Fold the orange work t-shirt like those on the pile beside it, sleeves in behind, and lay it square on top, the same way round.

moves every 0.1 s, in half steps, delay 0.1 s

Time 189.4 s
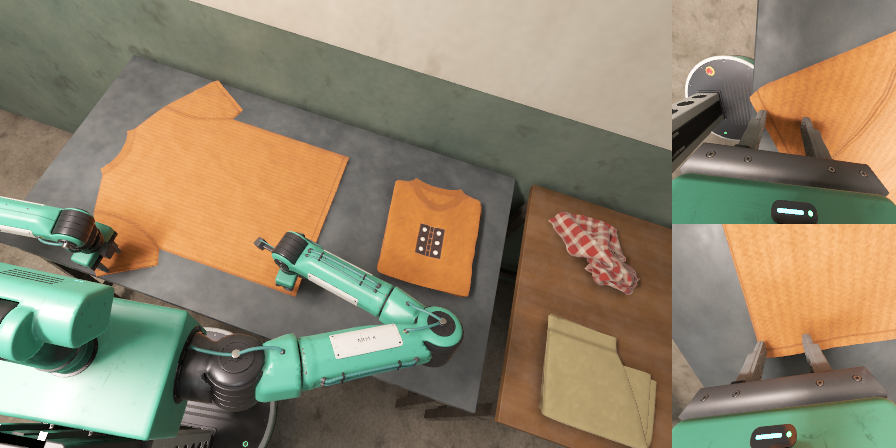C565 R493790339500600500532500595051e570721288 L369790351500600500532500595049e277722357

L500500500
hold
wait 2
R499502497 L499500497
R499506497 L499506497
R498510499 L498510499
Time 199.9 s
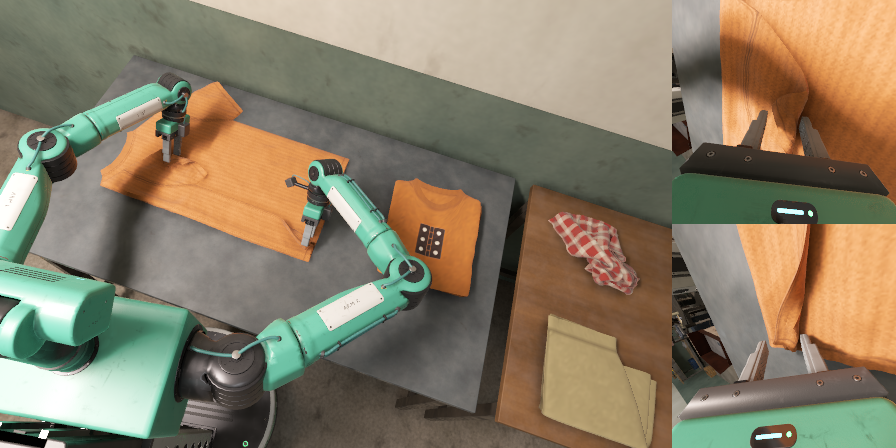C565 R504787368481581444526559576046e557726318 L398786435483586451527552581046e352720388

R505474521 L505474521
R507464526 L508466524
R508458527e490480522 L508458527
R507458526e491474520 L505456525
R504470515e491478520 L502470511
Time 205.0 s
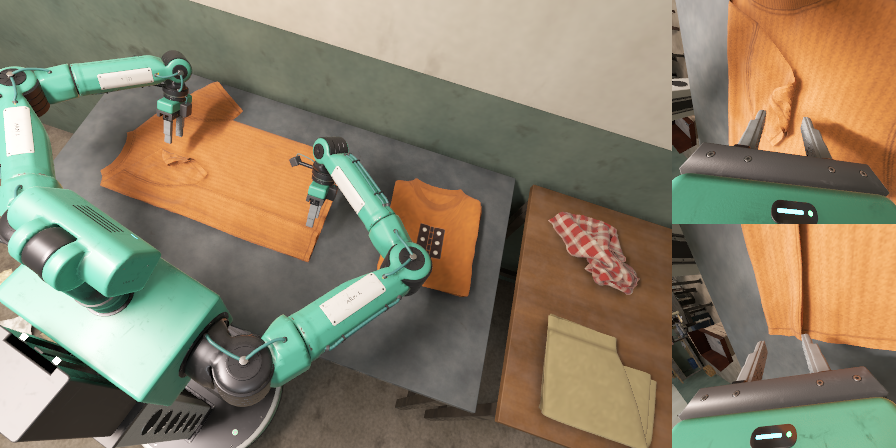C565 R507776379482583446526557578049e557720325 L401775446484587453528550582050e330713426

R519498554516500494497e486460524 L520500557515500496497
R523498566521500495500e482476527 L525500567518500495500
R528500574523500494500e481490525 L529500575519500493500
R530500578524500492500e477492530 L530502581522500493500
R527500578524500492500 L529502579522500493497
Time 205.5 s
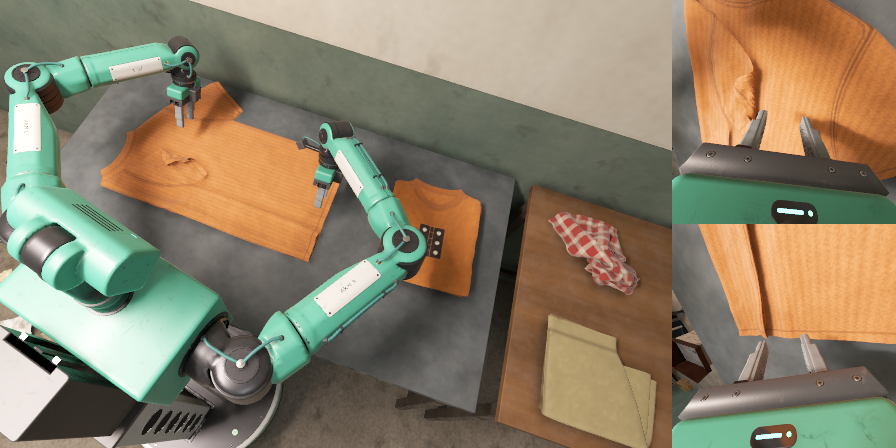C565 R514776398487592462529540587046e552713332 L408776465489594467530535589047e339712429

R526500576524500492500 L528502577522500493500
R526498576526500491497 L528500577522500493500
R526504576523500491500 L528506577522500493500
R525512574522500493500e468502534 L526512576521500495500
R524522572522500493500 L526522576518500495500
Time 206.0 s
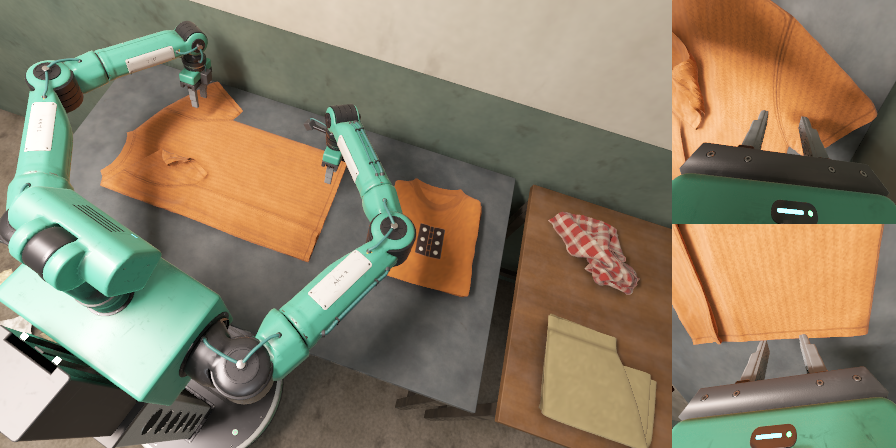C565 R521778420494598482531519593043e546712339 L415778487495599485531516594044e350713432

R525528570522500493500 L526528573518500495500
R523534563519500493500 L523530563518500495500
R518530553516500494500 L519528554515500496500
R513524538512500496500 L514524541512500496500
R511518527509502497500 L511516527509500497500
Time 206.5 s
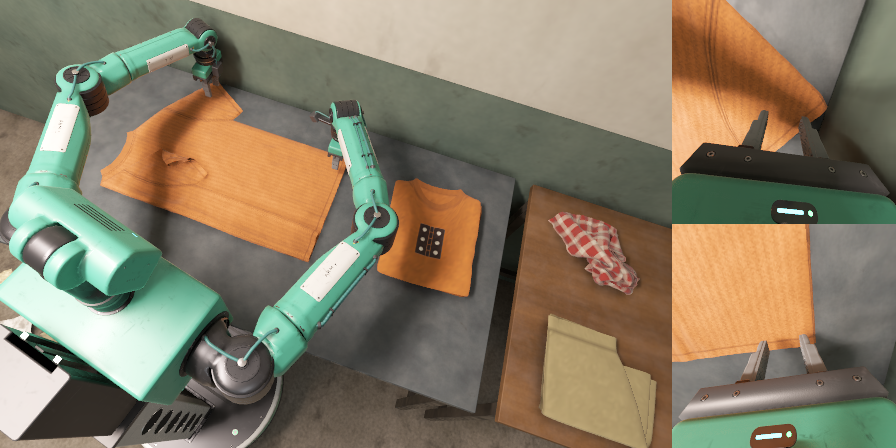C565 R526786436499600497532503595043e538717346 L421786504499600498532502595044e363717433

R506510513 L505506511
R502502501503500499500 L501500503
L499498497
hold
hold
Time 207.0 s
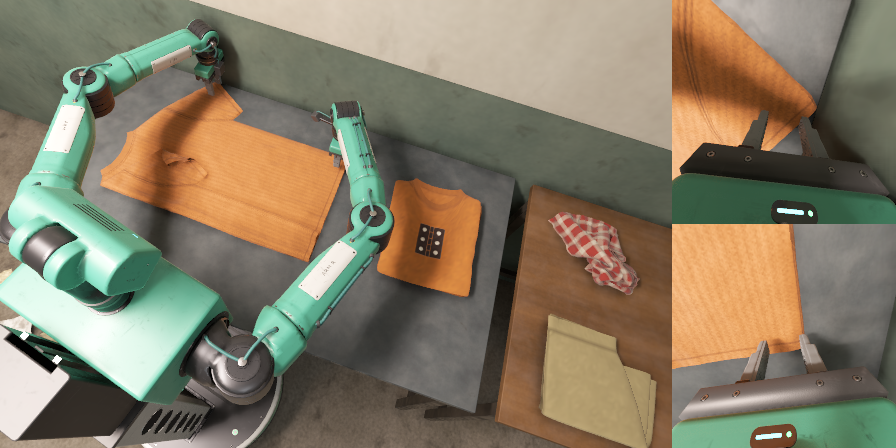C565 R527787438500600500532500595043e537718346 L422788506500600500532500595044e364718433

hold
R501498496 L503498495
hold
L503496495
R501498496
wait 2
R503504495 L499502494
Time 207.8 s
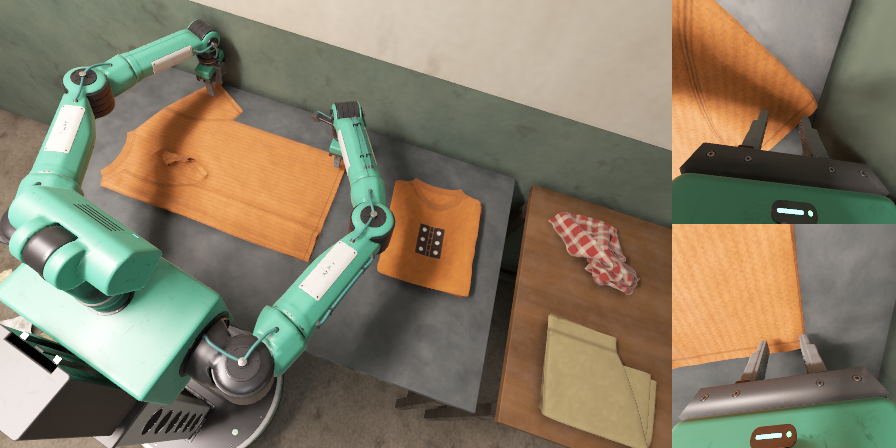C565 R527787438500600500532500595043e538718346 L422788506500600500532500595044e365718433

R504510493 L497508491
R504514493 L498510489
R502512494 L498510489
R502512494 L497510493
R501510496 L499508497
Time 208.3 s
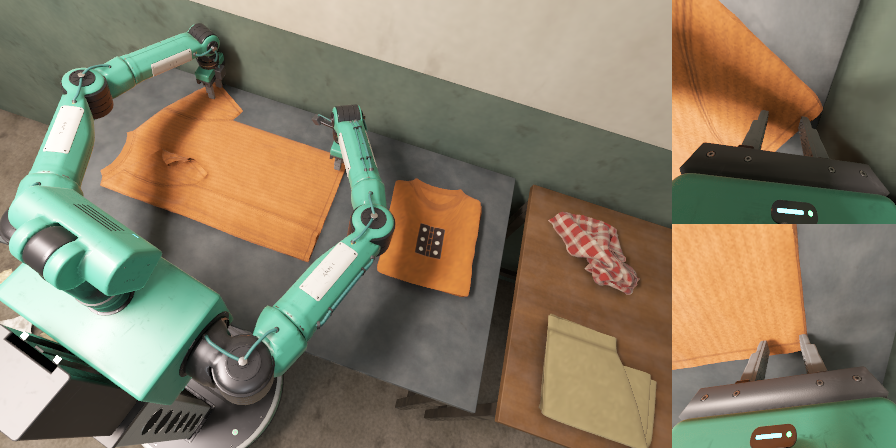C565 R528791437500600500532500595043e538720345 L422791504500600500532500595044e363719433

R502506497e491502506
Re492498504 L501498496
hold
hold
R499498497
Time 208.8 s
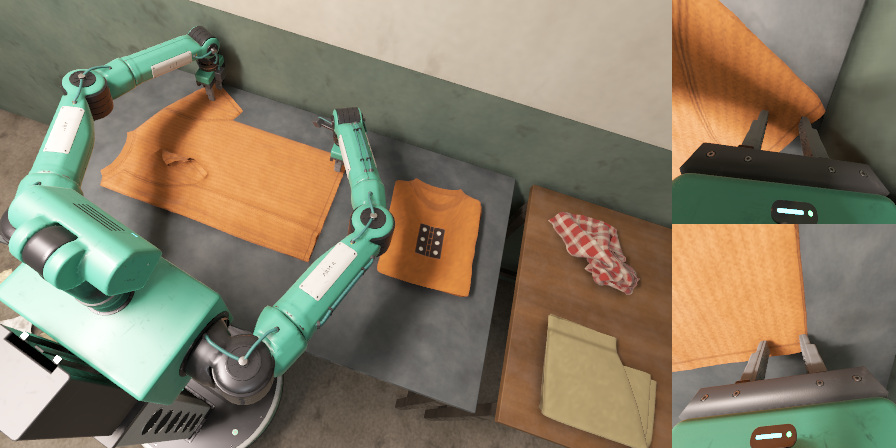C565 R528792437500600500532500595043e538719346 L422792504500600500532500595044e363720433

R499500497 L501500498
R499504497 L501502498
R499506497 L501504496
R499504497 L501504496
R499504497 L499504497
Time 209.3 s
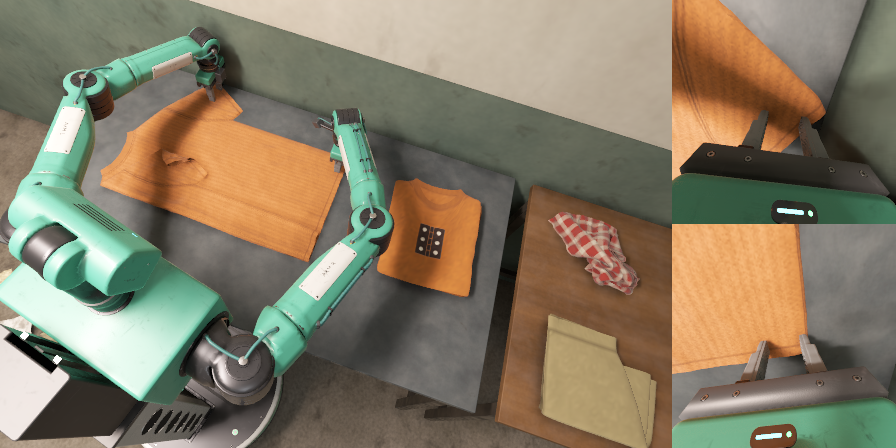C565 R528794437500600500532500595043e538720346 L422793504500600500532500595044e364720433

R501504496 L499504497
R501506496 L499504497500502500500
R499506497500500500495 L499504497500502500495
R499506497 L499504494500500500500
R500506493500500500495 L498504492500500500490
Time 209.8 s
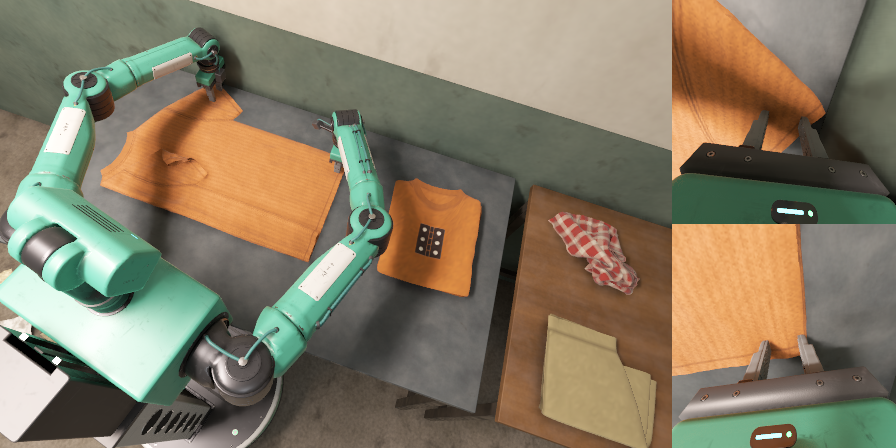C565 R528795437500600500532500595038e537721346 L422793504500600500532500595039e364720433

L498506492
R500506493500500500496 L498506492500500500497
R498506492 L498504492
R498504492500500500495 L498504492499500502494
R499504490 L498506492
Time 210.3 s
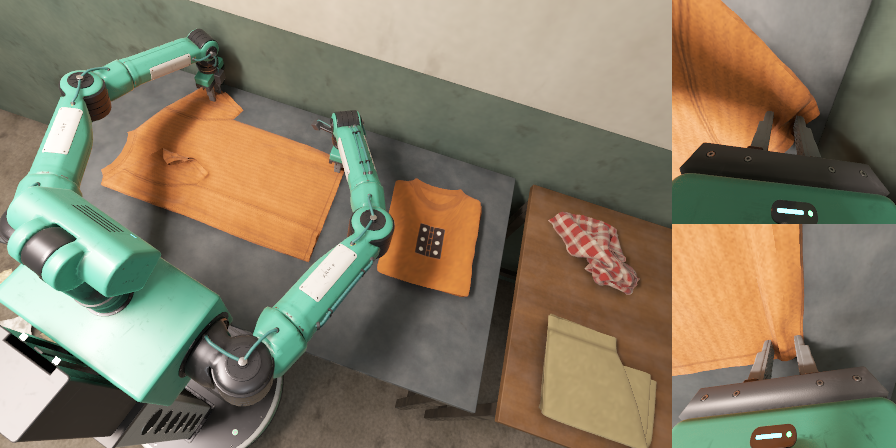C565 R528795436500600500532500595024e539721345 L421793503500600500532500595024e362720433

R499506490500500500495 L498506492500500500496
L497504491
R498504492500500500495 L497504491499500502494
R499504490 L498504492
R501506491499500502496 L498506492500500500496
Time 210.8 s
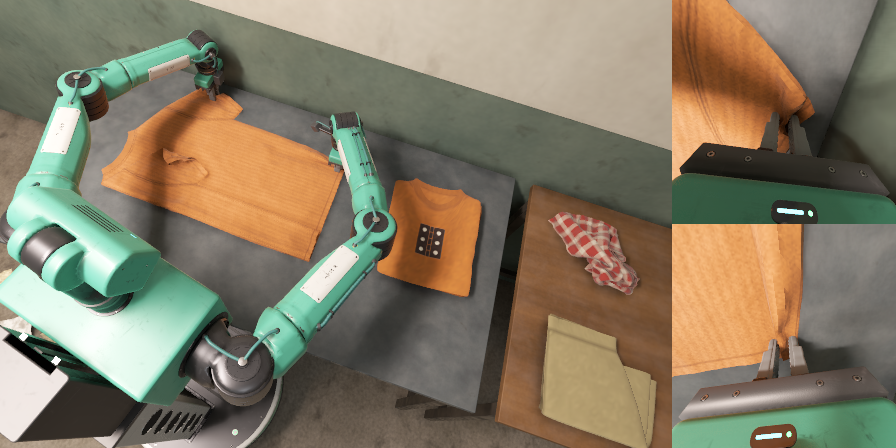C565 R527795435500600500532500595014e540721344 L421793502500600500532500595014e360720433

R501506491 L498506492
R498506492500500500497 L497504491500500500497
R498504492 L497504491
R498506492500500500495 L498506492499500502495
R499506490 L498506492
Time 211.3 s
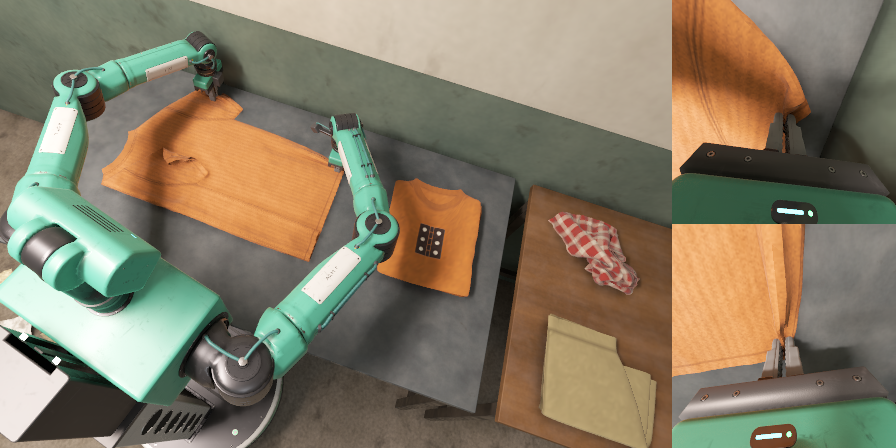C565 R527795434500600500532500595003e541721343 L421793500500600500532499595002e358720433

R499504490 L498504492
hold
R501506496 L499506494
hold
hold
L501504496
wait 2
R502504494 L499500494500500500500
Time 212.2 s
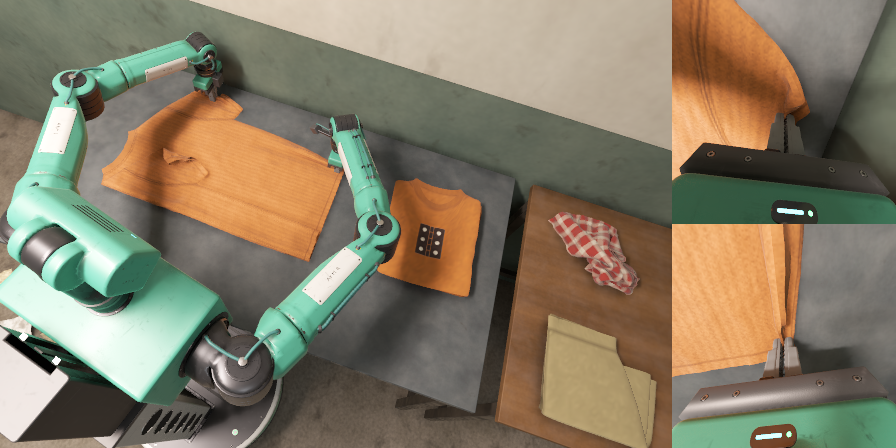C565 R527795433500600500532500595003e542721342 L420793500500600500532500595002e358720433

R500502493 L497494491
R500498493501500498500 L496488488
R499496490503500499500 L497480486503500499500
R499492490503500499500 L497474486
R498488492504500498500 L497470483504500498500
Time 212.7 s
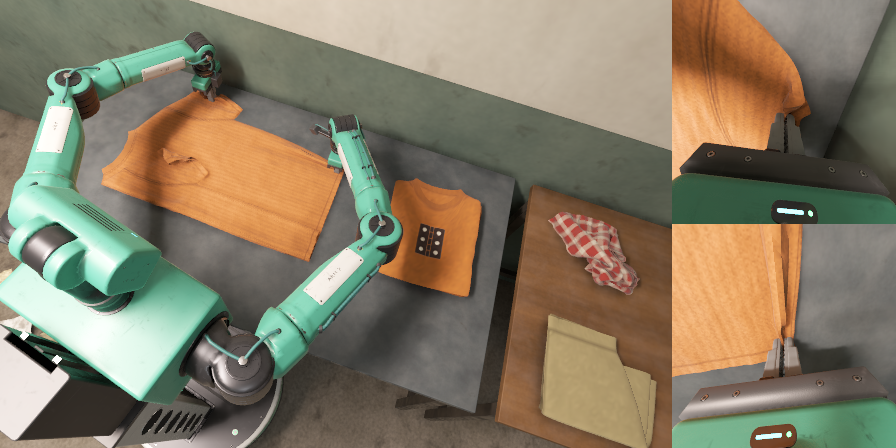C565 R527794432500600501532499595003e544720341 L420791498501600501532498595002e353718432

R497486491506500499500 L495466479504500498500
R498484489506500499500 L492462476504500498500
R499482487507500497500 L493456471506500499500
R497482486508500498500 L492452468507500497500
R497480483508500498500 L490450464507500497500
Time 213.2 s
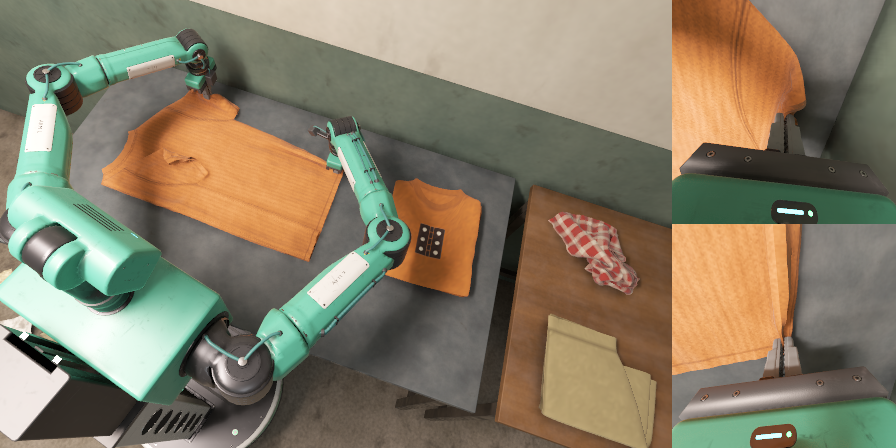C565 R526791430502600506532493595003e548718336 L418781492502600506532493594002e343713430

R496478485509500497500 L488446461508500498500
R495478482512500496500 L487444455509500497500
R495480479512500496500 L485446451509500497500
R496480478512500496500 L484450448509500497500
R496480478512500496500 L485454447511500495500
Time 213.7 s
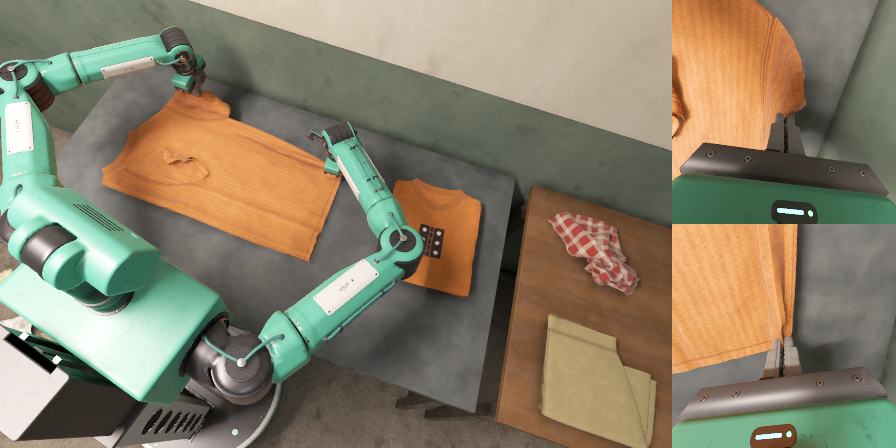C565 R524785425505598517531483593003e555715329 L414767481505599515532484593002e329708425

R495484479512500496500 L484462446512500496500
R493486478513500494500e516486480 L482468444512500496500
R494490477513500494500e517492475 L483476443512500496500e461492476
R494492477515500496500e516498477 L483484443512500496500
R495496475515500496500 L484492441512500496500
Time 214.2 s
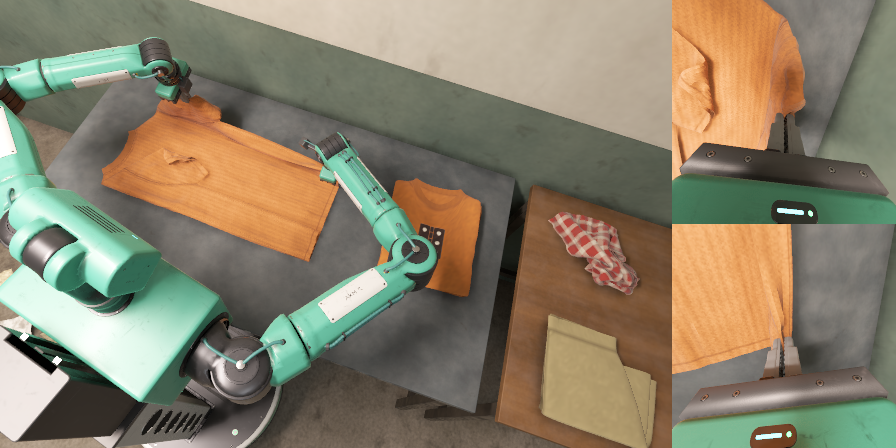C565 R522782420510595528530470590003e560712322 L409758466509596527531472591002e315706419

R494498477515500496500 L483502443511500495500
R494502477512500496500 L483510443511500495500
R494504477512500496500 L483520443512500496500
R494506477513500494500 L485526444512500496500
R493510478513500494500 L485530447512500496500
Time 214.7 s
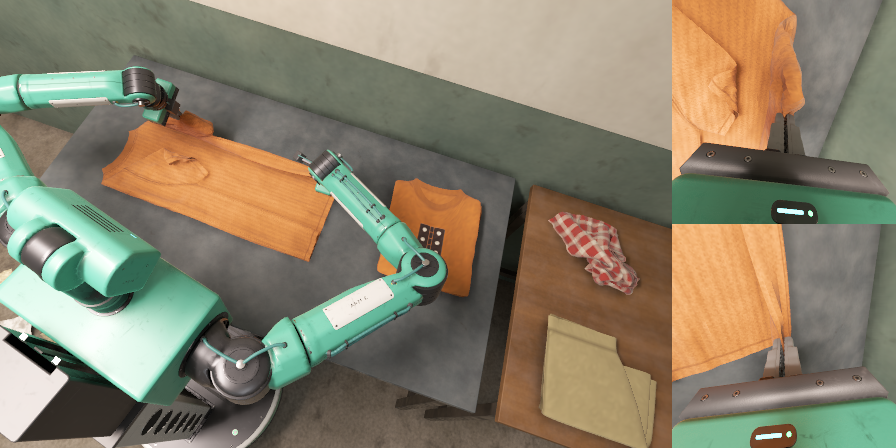C565 R520782414514590540529457586003e564714315 L404761451513592538530460587002e305708411

R495512479512500496500 L484538448509500497500
R495514479512500496500 L485544451509500497500
R496514481512500496500 L485544454509500497500
R497514483509500497500 L487544455509500497500
R496514485509500497500 L490542462509500497500
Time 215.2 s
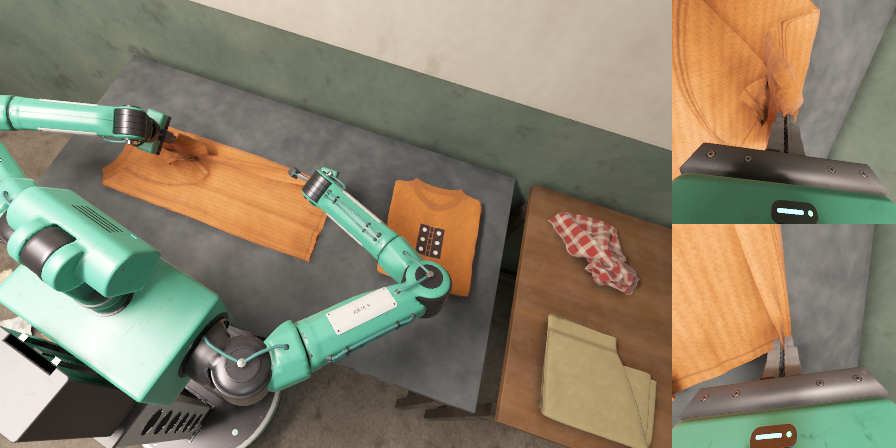C565 R519786409517585550527447580003e566718310 L400773438516587546528451583002e299712406

R496514485508500498500 L491540467507500497500
R497512486507500497500 L493536471506500499500
R497508491507500497500 L494530477506500499500
R499504494 L496518485
hold
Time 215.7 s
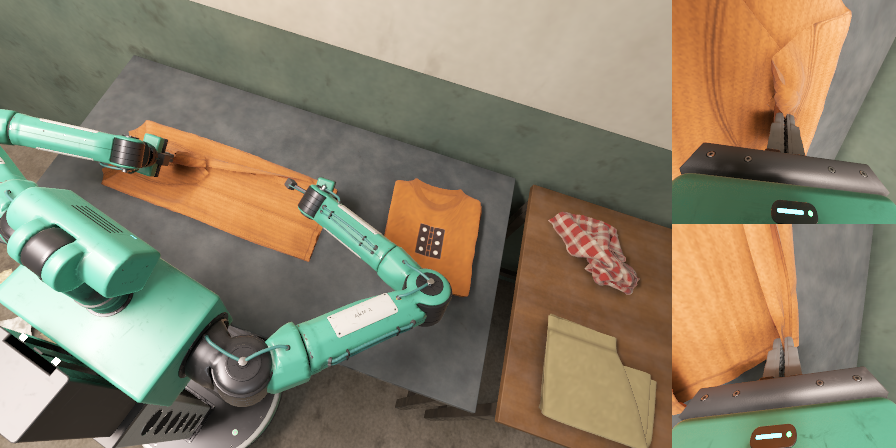C565 R518789406519581556526441577003e566721308 L398783431518584552527446579002e298715404

hold
hold
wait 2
L500498500
hold
hold
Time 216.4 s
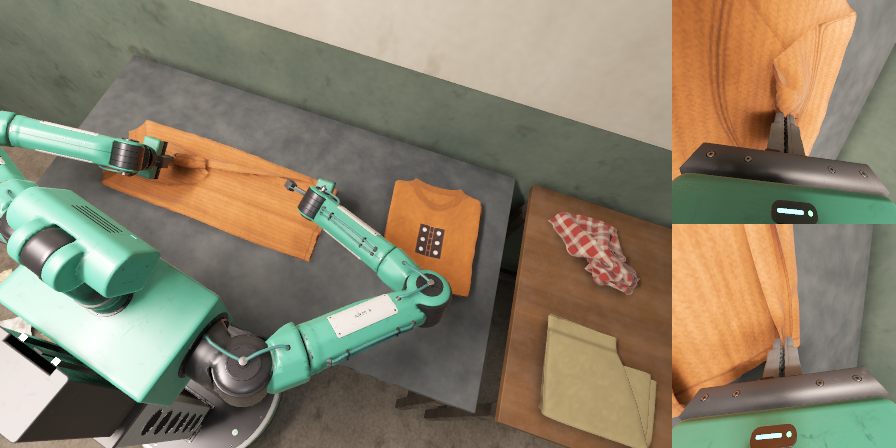C565 R518790406519581556526441577003e566721308 L398783431518584551527446579002e298715404

hold
R501498503 L501506498
R503500507 L502516501e511500509
R506502509 L502518504
R506502509 L502514504
R503502507 L501508498
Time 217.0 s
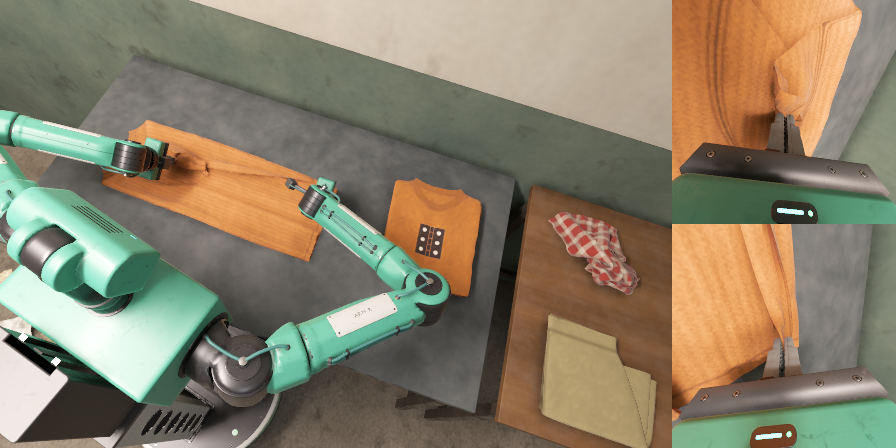C565 R519790408519581556526441577003e566721309 L398787432518584551527446579002e299715406

L499504497
hold
R501500498
L501498498
R501498498
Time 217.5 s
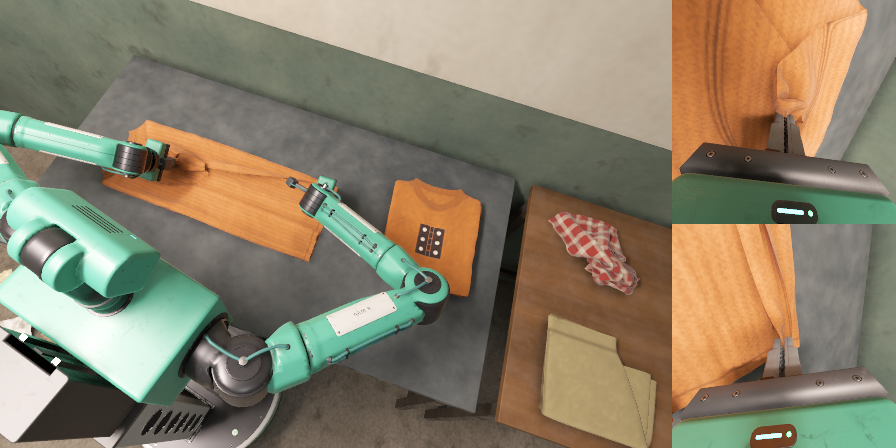C565 R519791409519581556526441577003e566722309 L398788432518584552527446579002e299715406

hold
hold
R499496497500500500510 L501496498500500500511
R499494497500500500523 L501494498500500500524
R501492496 L501492496
R499492494500500500511 L499490494500500500511
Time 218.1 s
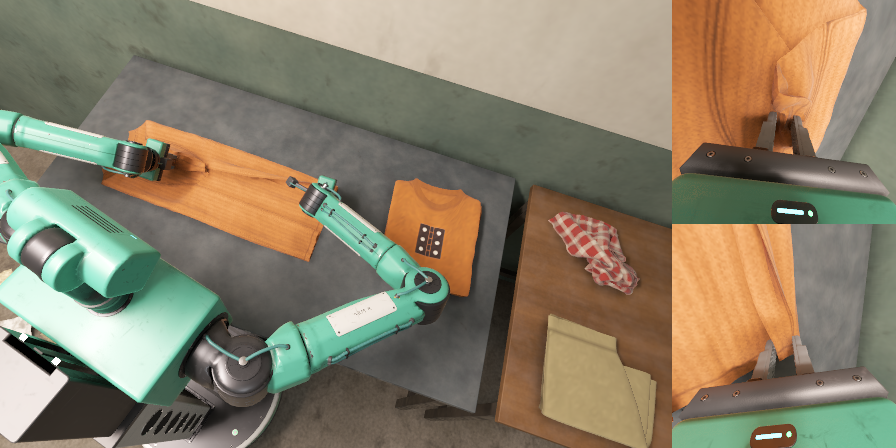C565 R519790409519581556526441577026e566721309 L398788432518584551527446580026e299715406

R498490492e503488499 L497490493
R498490489500500500506 L497490491502500501506
R496486488 L498486489
R496484485 L498480489
R495474482 L494474491
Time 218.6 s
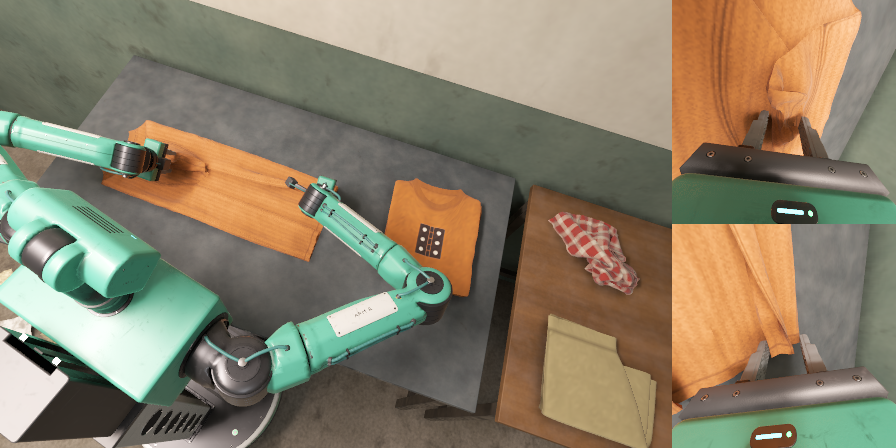C565 R518787407519581555526441577043e567719308 L397785430517584552527445579043e298715405

R493464478 L488466492
R493458478 L483458496
R493458481 L482456502
R496472488 L487472501
hold
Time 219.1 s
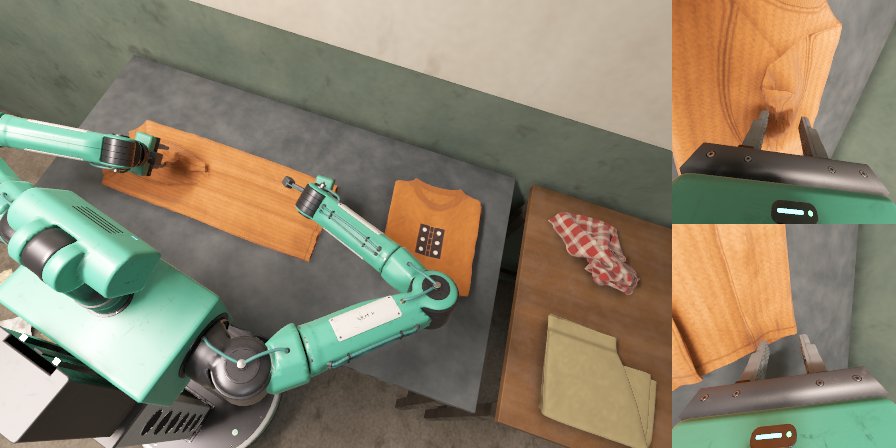C565 R516778402519581556526441577043e568714305 L394775430517584552527445579043e293712399

R501500498
hold
L501498498
R500498493501504503500 L503498499499504502500
R498500489499508504500 L505498503498510503503
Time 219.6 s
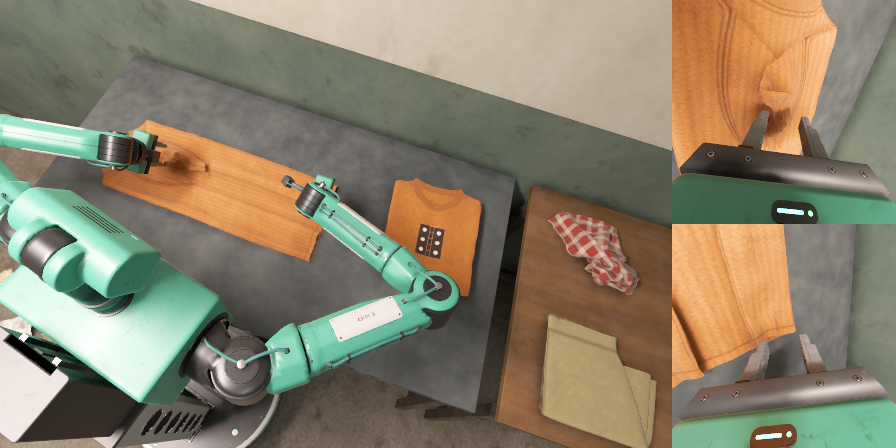C565 R516778402519581555526441577043e568715305 L394775430517584551528446579043e293712399

R496500485498514506500 L507498507496514507500
R495500482497518508500 L511500509493518510503
R493500478496524509500 L513500513494524513500
R492502476493526510500 L513500513494528513503
R491504474492528512500 L513500513491530513500
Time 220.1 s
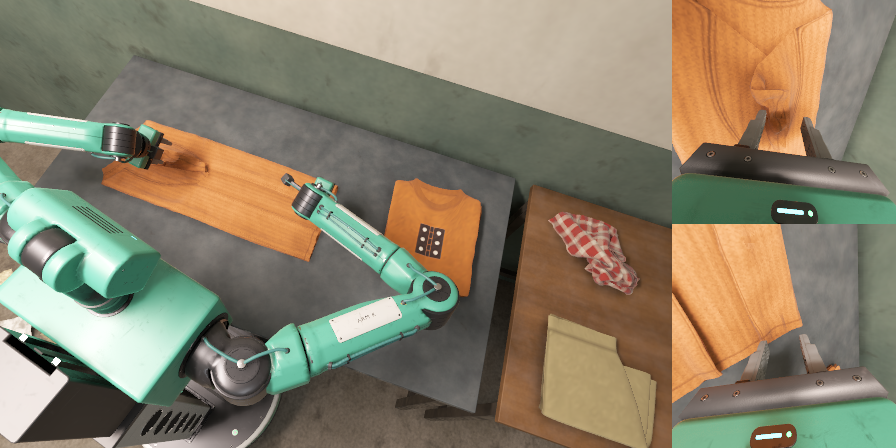C565 R515778397522584550543446572043e568716306 L396775433518588544546453575053e295711402

R491502474494528513500e496502509 L513500513491530513503e521492519
R492502473495528511500 L512500511493528514500
R492502473495528511500 L512500511493528514503
R490504472495528511500 L512500511490530515500
R492502473495528511500 L509500511490528515503
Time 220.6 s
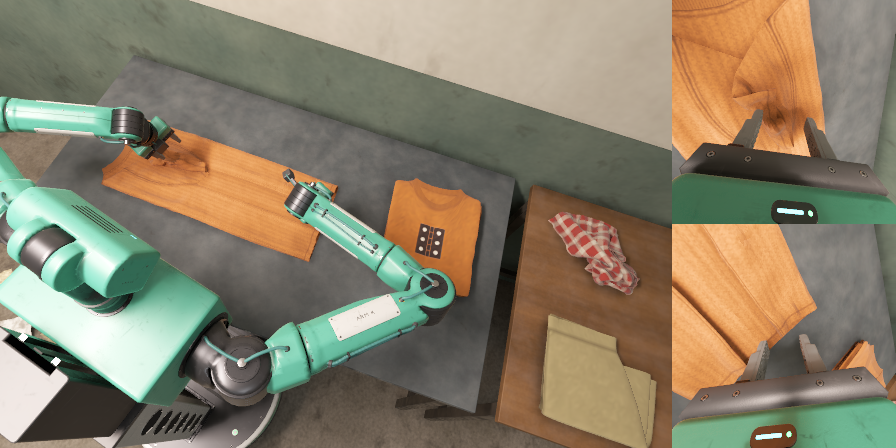C565 R512779391525589538566456560043e567718308 L400776437517594531571467562059e300710407

R491502474494528513500 L509500511493528514500
R489502473494528513500 L509500511493530514503
R489502473495528511500 L509500508493528514500
R490502472495528511500 L509500508493528514503
R490502472494526513500 L509500508491528513500
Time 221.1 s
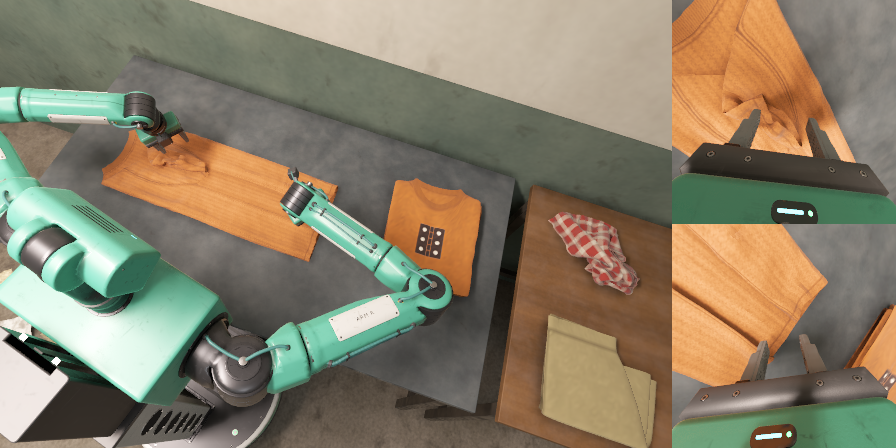C565 R509780384523593527585467542043e566721308 L402777440510598520589482542068e307710413

R491502474494526513500e501502498 L507500507491528513500
R491502474495528511500 L507502507492530512500e527494521
R489500473495528511500 L509504508494532508500e527496518
R489502473494528513500 L511506509494532506500e523500516
R489502473494528513500 L510512507492534504503e522504514
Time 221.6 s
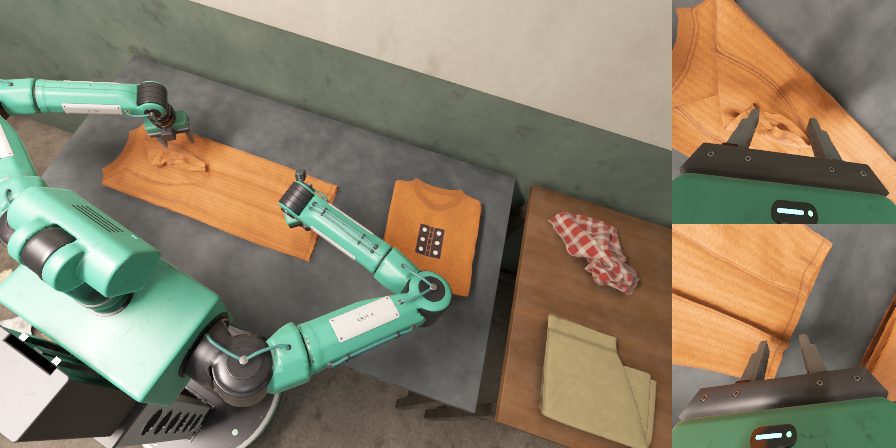C565 R507781377518597516596479519043e567723307 L405778443504599510599494515068e313709417

R489502473495528511500 L510514507492534504500e522502514
R489502473493528510500 L508516506494532506500
R489500473494528513500 L507516504494532506500
R489502473494528513500 L503518502492532504500
R489502473495528511500 L504516498496526502500
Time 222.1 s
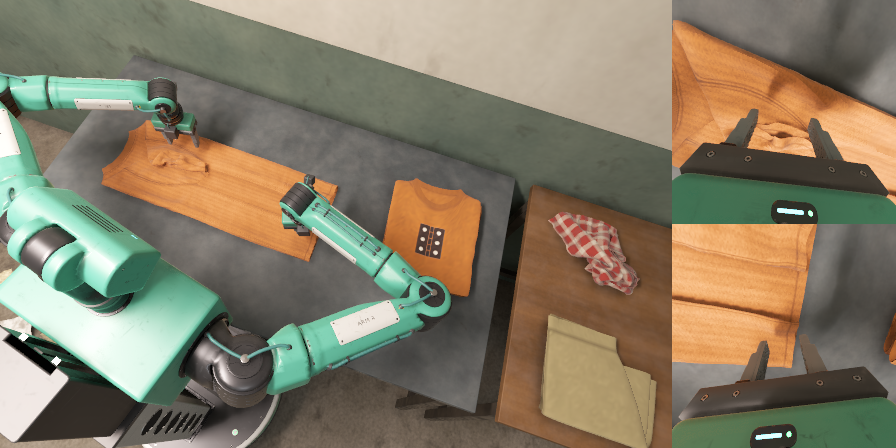C565 R503782370510599507599490493043e567726304 L407783445501600502599499484071e318710420

R488500475495526511500 L501518496499520502500
R488500478495524511500 L497516491499514502500
R491500482496520509500 L496514488500508500500
R493500486497516505500 L496512488500504500500
R496500488498510503500 L495508489500502500500
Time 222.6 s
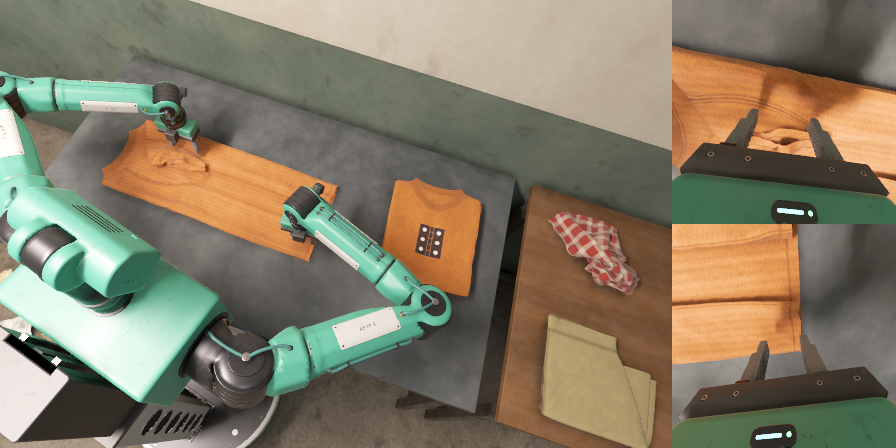C565 R501782365502600501596498471043e568728301 L407787443500600500595500469071e319712420

R497500493498506503500 L496502488
L495498482
L494498477
L492498473
L491498470
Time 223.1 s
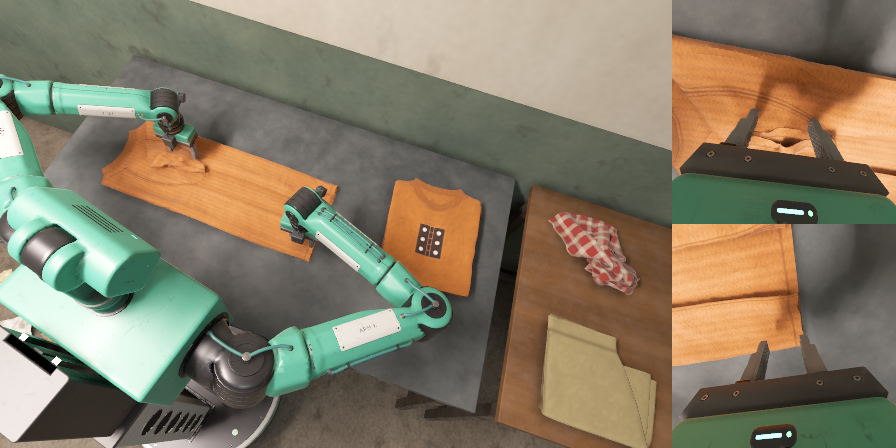C565 R500782364500600499595499468043e568729301 L405788439500600500595500469071e316712419

L490498469
L490498469
L491498467
L491498470
L492498473
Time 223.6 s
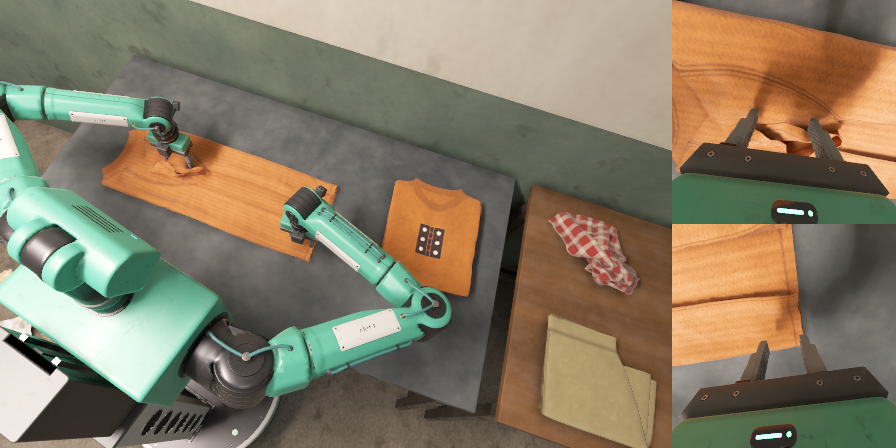C565 R500782364500600499595499468043e568729301 L402788431500600500595500469071e313712417

hold
hold
L499498497
hold
hold
hold
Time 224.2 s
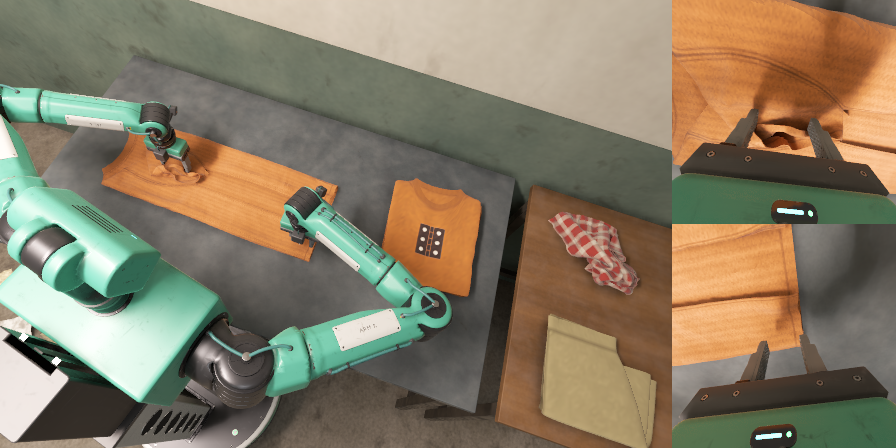C565 R500782364500600499595499468043e568729301 L401788429500600500595500469071e312712416

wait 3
L498498489
L493498478500502500500e497494498
L490498472
L491498467
L491500467
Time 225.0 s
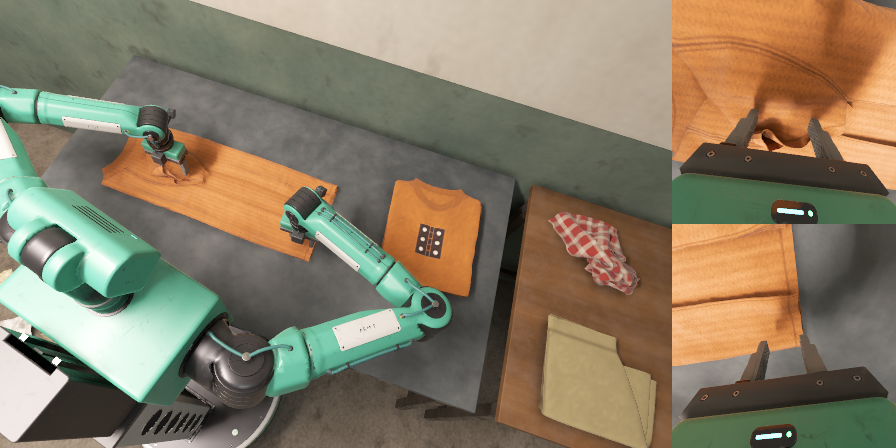C565 R500782364500600499595499468043e568729301 L400788424500600500595500468071e310712415

L490498469
L491496470
L493496471
L492492473
L491484477
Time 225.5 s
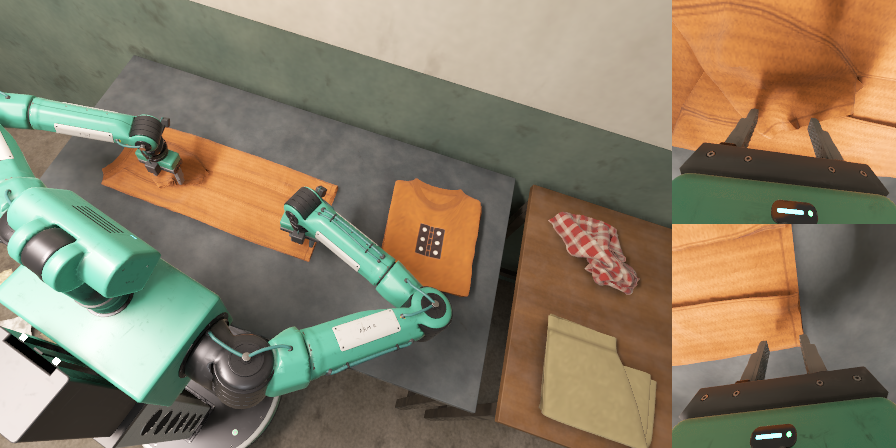C565 R500782364500600499595499468043e568729301 L397788416500600500595500468071e307712412

L495474482
L499464487500500500495
L509456494
L523448498499500502489
L547448502
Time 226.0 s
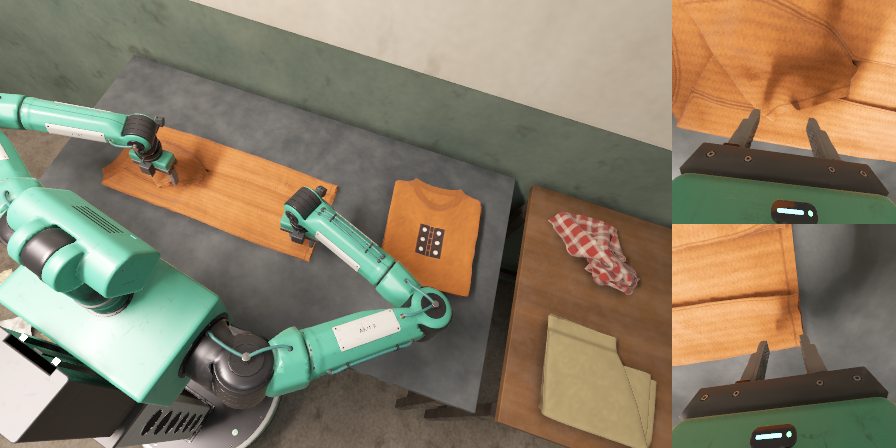C565 R500782364501600499595499468043e568729301 L398779413500600500595500468056e307710413

Re500500500 L564454505500500500489e565480546
L580464506
L592472506
L598484505
L596492504
